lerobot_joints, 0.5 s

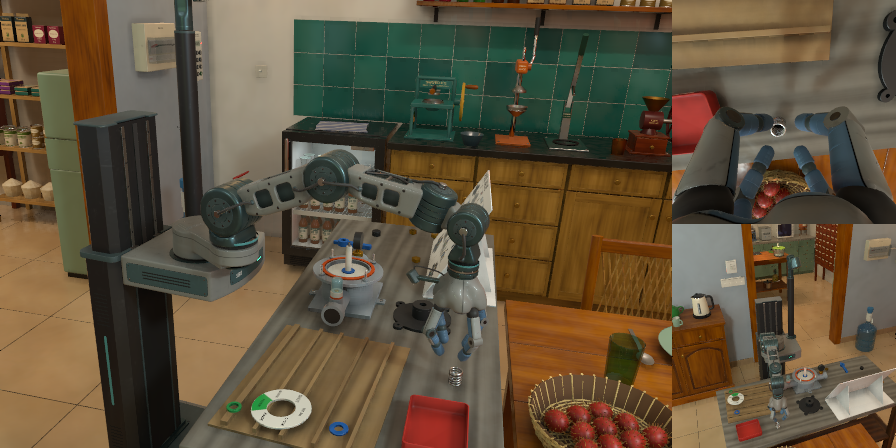R joints 30 -25 59 50 0 72 -48, 725 -130 82, -1 0 -100, 73 69 -1, 46, tips 0 -32 157, 33 0 157, 0 33 157, -33 0 157. Torso joints 583. Base. Camera 816 -1187 705, -30 89 -34, 94 33 3
{"j1.pos": 30.3, "j2.pos": -25.1, "j3.pos": 58.8, "j4.pos": 49.5, "j5.pos": -0.3, "j6.pos": 72.3, "j7.pos": -48.2, "grip.pos": 29, "thumb_x.pos": 0.0, "thumb_y.pos": -32.1, "thumb_z.pos": 157.1, "index_x.pos": 32.6, "index_y.pos": 0.0, "index_z.pos": 157.0, "middle_x.pos": 0.0, "middle_y.pos": 32.8, "middle_z.pos": 157.0, "ring_x.pos": -32.9, "ring_y.pos": 0.0, "ring_z.pos": 157.4, "t1.pos": 582.7, "forward.pos": 0.0, "left.pos": 0.0, "turn_left.pos": 0.0}

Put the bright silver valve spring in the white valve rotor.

{"j1.pos": 27.8, "j2.pos": -21.2, "j3.pos": 63.9, "j4.pos": 43.7, "j5.pos": 0.5, "j6.pos": 72.4, "j7.pos": -50.3, "grip.pos": 29, "thumb_x.pos": 0.0, "thumb_y.pos": -32.1, "thumb_z.pos": 157.1, "index_x.pos": 32.7, "index_y.pos": 0.0, "index_z.pos": 157.0, "middle_x.pos": 0.0, "middle_y.pos": 32.9, "middle_z.pos": 156.9, "ring_x.pos": -33.0, "ring_y.pos": 0.0, "ring_z.pos": 157.4, "t1.pos": 582.8, "forward.pos": 0.0, "left.pos": 0.0, "turn_left.pos": 0.0}
